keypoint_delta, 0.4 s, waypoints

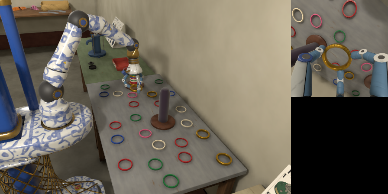R -49 648 1168, 7 99 -16, -40 17 90, 67, tips 0 -50 152, 30 21 133, -31 21 133. Base. Camera 837, 1 52 85, 100 -2 0

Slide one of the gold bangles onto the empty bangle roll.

R630426438494503514507498486t500515499i498495499m503494499 B500500500
